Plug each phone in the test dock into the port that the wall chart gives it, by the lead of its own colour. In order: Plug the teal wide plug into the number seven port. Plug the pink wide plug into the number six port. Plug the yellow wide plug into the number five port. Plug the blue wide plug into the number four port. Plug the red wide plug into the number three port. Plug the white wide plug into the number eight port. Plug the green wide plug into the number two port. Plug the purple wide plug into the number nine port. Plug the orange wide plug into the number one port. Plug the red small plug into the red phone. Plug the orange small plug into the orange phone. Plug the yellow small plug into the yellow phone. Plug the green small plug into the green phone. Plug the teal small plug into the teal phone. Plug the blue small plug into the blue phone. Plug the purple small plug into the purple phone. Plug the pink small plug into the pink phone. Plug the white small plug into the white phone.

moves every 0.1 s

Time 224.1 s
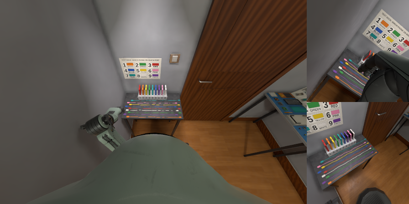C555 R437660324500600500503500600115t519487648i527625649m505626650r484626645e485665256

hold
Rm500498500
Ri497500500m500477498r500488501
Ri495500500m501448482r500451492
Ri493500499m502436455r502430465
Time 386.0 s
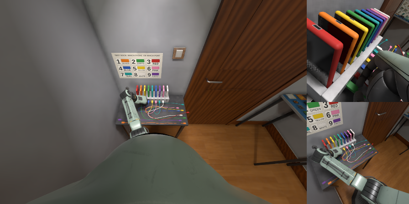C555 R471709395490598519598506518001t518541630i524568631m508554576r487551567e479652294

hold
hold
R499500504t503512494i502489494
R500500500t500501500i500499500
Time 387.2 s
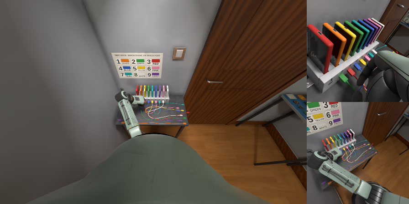C555 R465698384489598517594505534006t522539629i524573631m508553584r487548576e480657284

R484497483500483500500m499499506r500500504
R487499485500483500500m500499505
R488500485500482501500t500499500m500500502
R488501486500482501500r500500501
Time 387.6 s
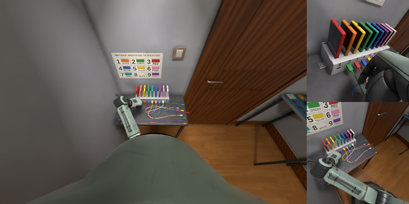C555 R459697377484598514582505558010t522536629i523578631m508552589r487548579e483661275

R490501487500483501500
R490501487500483501500
R490502487500483501500
R490501487500483501500
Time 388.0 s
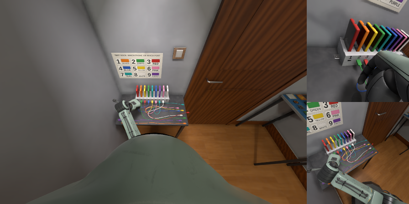C555 R454698371481598509563506577011t522535629i523578631m508552589r487548580e487664267

R490501487500482501500
R490501487500483501500
R490501487500483502500
R489501487500483502500
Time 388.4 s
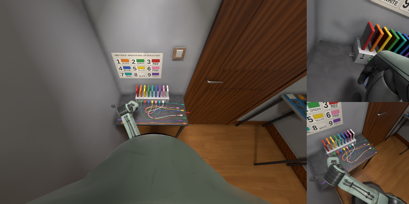C555 R449698365477597503540506591011t522535629i523578631m508552589r487548580e491665261

R489502486500483501500
R489501487500483501500
R489501487500483501500
R489501487500482501500
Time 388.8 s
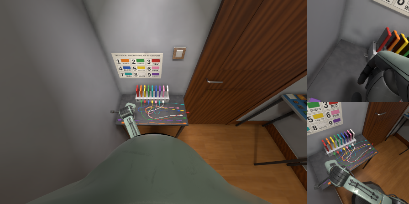C555 R444699359477597497515506599011t522535629i523578631m508552589r487548580e493666256

R489503487500482501500
R487504487499483501500
R483508488499485501500
R481513490500487501500
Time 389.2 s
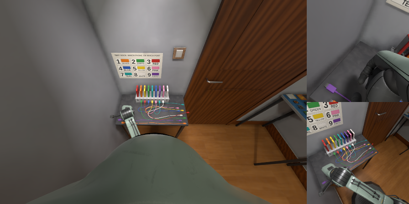C555 R437702353478597491490507599011t522535629i523578631m508552589r487548580e494666254

R480518494500492501500
R482519498500497501500
R489513500
hold
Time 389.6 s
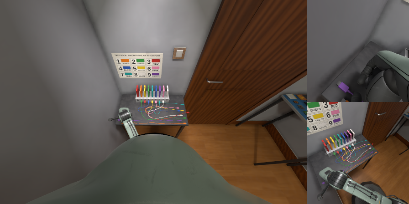C555 R431708352478597490484507599011t522535629i523578631m508552589r487548580e494666254

hold
hold
R494508502
R489516504500499500500t500503499i500497499m500500499r500500499
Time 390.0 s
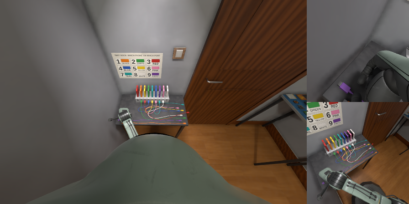C555 R429710353477597490484507599011t522535629i523578631m508552589r487548580e493666255

R491517504t500501500i500498500m500500501r500501500
R495515503t500502499i500498499m500500499r500500499
R499513501t500499500i500500501m500500501r500500501
R500512499i500501500
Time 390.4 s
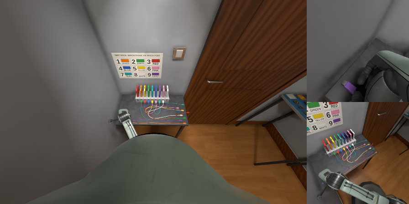C555 R427717354477597490484507598008t522537628i523576631m508552589r487548579e492666256

R500508499t500499500
Rt500499501
Rt500501502i501496500
Rt500503502i501495500
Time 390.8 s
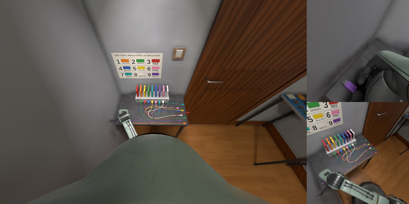C555 R427717354477597490484507598006t523539627i524575631m508552589r487548580e492666257

Ri500495500
Ri500495500
Ri500495500
Rt499496501i500499500
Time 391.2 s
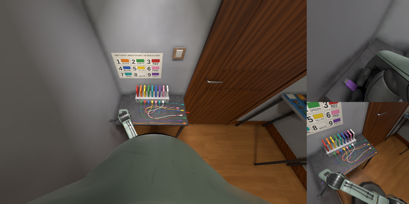C555 R427717354477597490484507598001t523541628i524570631m508552589r487548580e492666257

Rt499499500i500499499m500500499r500500498
Rt499501499i500498498m500500496r500500496
R501502499
R501498499t500502500i501496498m500500496r500500496
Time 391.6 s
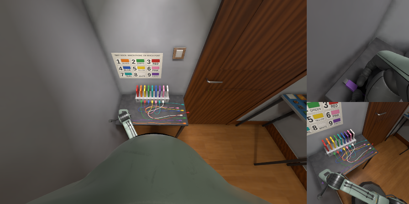C555 R427717354477597489484507598002t523541627i524570630m508552586r487548576e492666256

R501494499i501496499m500500496r500500497
R500491500i500497499m500500496r500500497
R500491500i500499500m500500496r500501497
R500491500m500500498
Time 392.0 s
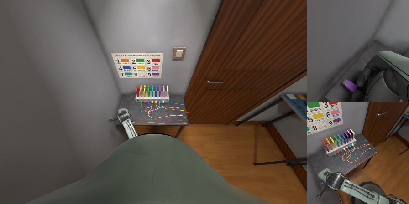C555 R427714354477597490484506598002t523540628i524569630m508553581r487549572e492666256

R500493500r500501499
Ri500498499m500500501r500500501
hold
hold
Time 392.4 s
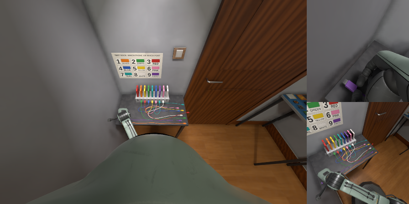C555 R427712354477597490484507598002t523540628i524569630m508552581r487549573e492666256

R506486500t500503499i500497499
R513472500m500500499r500501499
R520463501500501500500t500504499r500501498
R525460501499503500500t501505498i501496498m500501497r500501497
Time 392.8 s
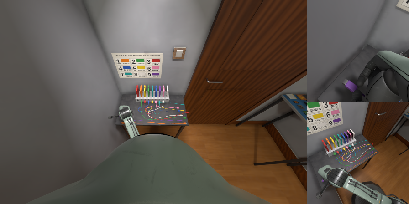C555 R434700354477597491485506599001t523540628i524569631m508553581r487550571e493666256

R533466504499507500500i501495498r500501497
R540477508500512500500t501506497m500501497r500501497
R543488510500516500500t500507497i501494497m500501497
R542495510499517499500t500508497i501493497
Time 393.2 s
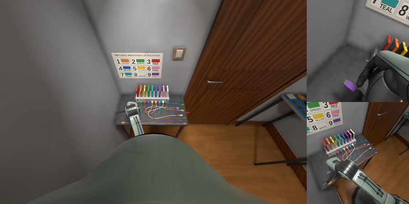C555 R451691357475597495504506600002t523541628i524569631m508554577r487551568e495666254

R541499510499517499500
R540501511500518499500t501508496
R540501511500518499500
R540501510500518499500
